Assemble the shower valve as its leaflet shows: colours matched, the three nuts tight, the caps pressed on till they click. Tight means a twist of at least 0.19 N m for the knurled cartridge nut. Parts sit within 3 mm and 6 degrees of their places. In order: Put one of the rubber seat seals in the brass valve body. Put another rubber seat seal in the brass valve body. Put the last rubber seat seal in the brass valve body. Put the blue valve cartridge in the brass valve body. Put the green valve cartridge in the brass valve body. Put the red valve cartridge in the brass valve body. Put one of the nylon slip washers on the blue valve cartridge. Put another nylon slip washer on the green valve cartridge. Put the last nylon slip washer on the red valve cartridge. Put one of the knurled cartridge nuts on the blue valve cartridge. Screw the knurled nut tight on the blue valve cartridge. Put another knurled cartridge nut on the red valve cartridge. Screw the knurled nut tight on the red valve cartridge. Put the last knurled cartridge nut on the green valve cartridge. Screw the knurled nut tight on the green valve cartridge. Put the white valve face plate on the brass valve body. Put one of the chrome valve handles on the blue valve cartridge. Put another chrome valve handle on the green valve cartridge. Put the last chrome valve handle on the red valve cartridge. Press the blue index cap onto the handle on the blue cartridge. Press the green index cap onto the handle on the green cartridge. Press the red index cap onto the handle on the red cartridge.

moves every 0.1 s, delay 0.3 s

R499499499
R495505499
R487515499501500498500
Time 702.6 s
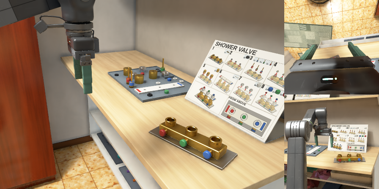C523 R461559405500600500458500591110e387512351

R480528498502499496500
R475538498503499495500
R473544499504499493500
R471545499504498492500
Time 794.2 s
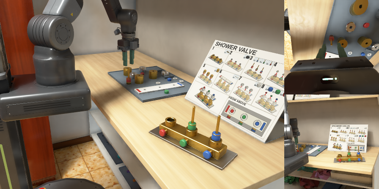C523 R482587558500600500563500578037e448447529

hold
R499511499
R500525499
R500537499
R500542499
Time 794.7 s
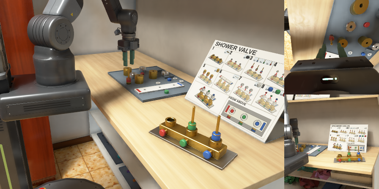C523 R482589557500600500563500578037e449448530

R500536499
R500525499
R499512499
hold
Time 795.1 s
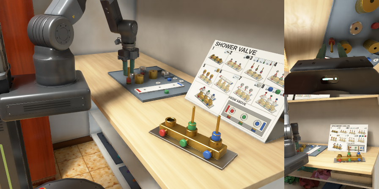C523 R482604557500600500563500578037e455460542

hold
R500499498500500500479
hold
hold
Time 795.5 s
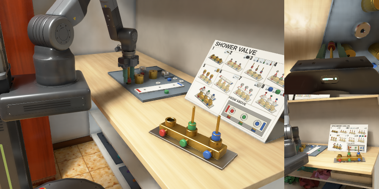C523 R482609558500600500563500578037e456462544

hold
hold
hold
hold
hold
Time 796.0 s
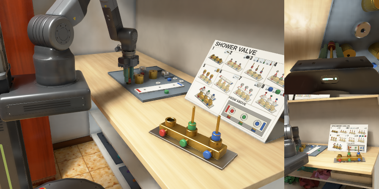C523 R482609557500600500563500578024e456462544

R501490492
R503482482
R507482466500501500500
R511487454
R514490448
R515492448
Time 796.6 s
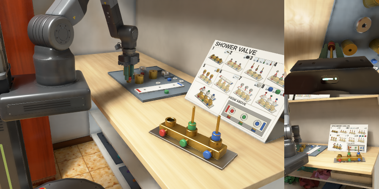C523 R483604550500600500563500577024e457457537

R516493448
R518494448500501500500
R519494448
R520494449499501499500
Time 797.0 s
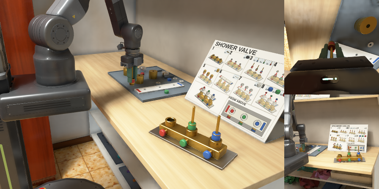C523 R490600525500600500564500577024e465452525

R520494449499501499500
R521494449
R521494449499501500500
R522494450
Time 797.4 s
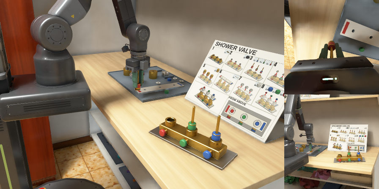C523 R498598503500600501565500576024e474450510

R522494451
R523493450500501499500
R523493450
R523493450499501500500
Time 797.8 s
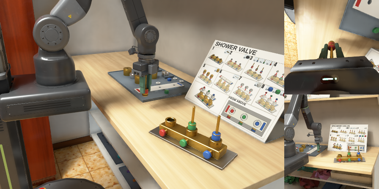C523 R506596484500600500566500575024e480449493

R523494451499501500500
R524494451
R524494451499501500500
R523495453
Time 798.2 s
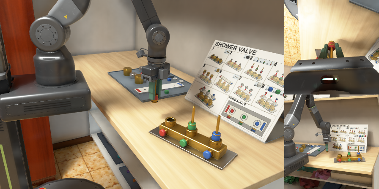C523 R515593462500600501567500574024e483449476

R518497461499501499500
R513499471
R507500485
hold
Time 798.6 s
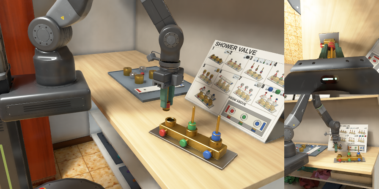C523 R524592442500600501568500573024e486451464

R500498501500500500500
R499498501
hold
hold
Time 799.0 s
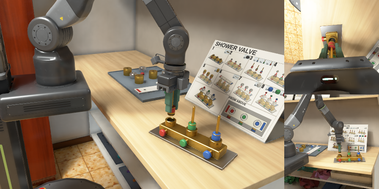C523 R526592438500600500568500573024e487452461

hold
R498499502
hold
R498499502
hold
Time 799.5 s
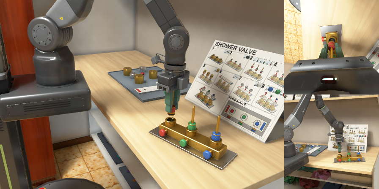C523 R526592438500600500568500573024e487452461

hold
hold
R500506500
R500512500
R500513500
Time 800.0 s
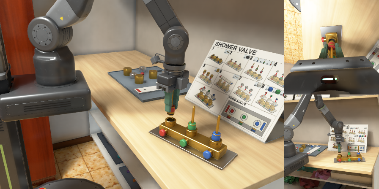C523 R525592439500600500568500573024e487452462

R499511500
R499510500
R499509501
R499505501
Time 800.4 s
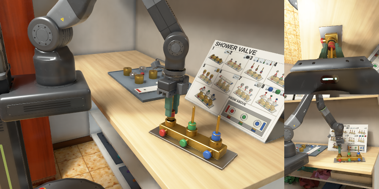C523 R526598438500600500568500573024e491456461

hold
hold
R498499500500500500515
R498499500500500500513
hold
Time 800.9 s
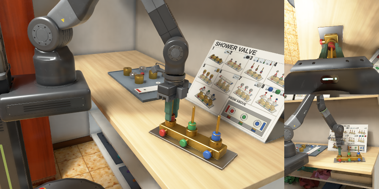C523 R526600439500600500568500573024e493458461

R499499501
hold
hold
hold
hold
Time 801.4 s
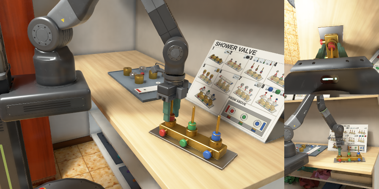C523 R526600439500600500568500573037e493458461

R499489500
R497481502
R490482510
R482490520
R478497533500501500500
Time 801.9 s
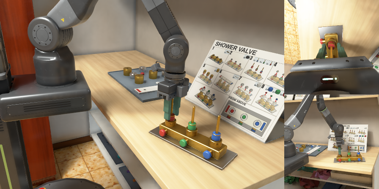C523 R526596439500600500568500573037e490455461

R478502544
R482504549
R486504551
R490504551
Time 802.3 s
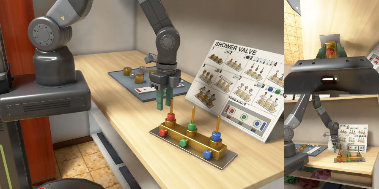C523 R517595455500600500569500573037e486451470

R492504552
R495504552
R496503552
R498503552
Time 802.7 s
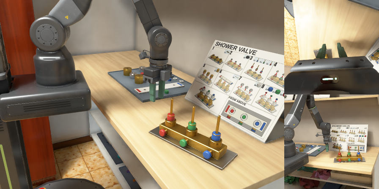C523 R514596474500600500569500573037e484451486

R500503553500499500500
R502502553
R502501552
R503501551
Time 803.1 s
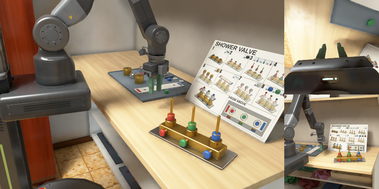C523 R514598500500600499568501573037e482453501

R503502552
R504501552501499500500
R504500552
R505500551
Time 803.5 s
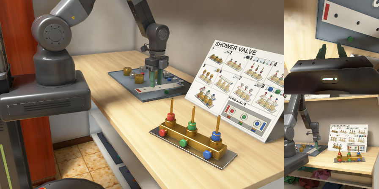C523 R516599523500600499568501573037e479456515

R505501551
R505501550
R504501548
R503502540
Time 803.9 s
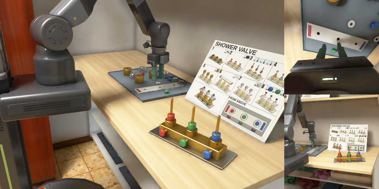C523 R519600542500600499568501574037e476460526

R501502529
R500501515
hold
hold
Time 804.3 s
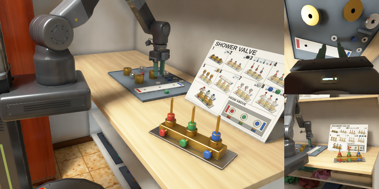C523 R521601561500600499568501574037e474466534

hold
R500499499
hold
R500499498
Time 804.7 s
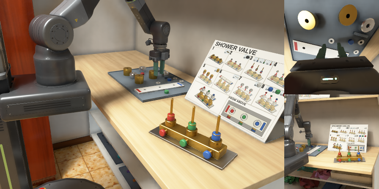C523 R521601561500600500568500574037e474466535

R501499497
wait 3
R498513499
R497525499
R498529499
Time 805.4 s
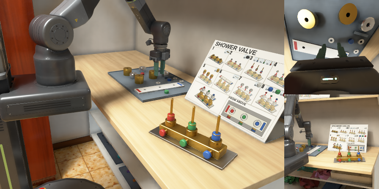C523 R522601561500600500568500574037e475466534

R499524499
R500514499
R500503499
hold
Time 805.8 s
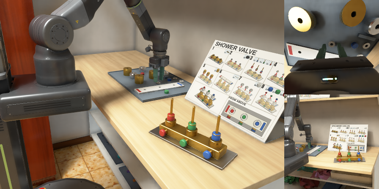C523 R521612561500600500568500574037e478474539

R499499499501500500482
hold
R500499499500500500500
hold
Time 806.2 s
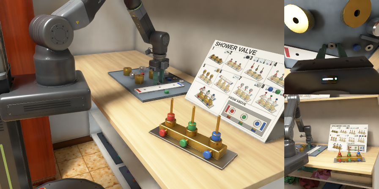C523 R521613561500600500568500574037e479474539

hold
hold
hold
R499499499500500500493
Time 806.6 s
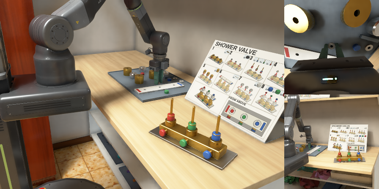C523 R521613561500600500568500574024e479474539

R499499499500500500504
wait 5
R501488494
R503478486
R506476470
R510480456
R512484450
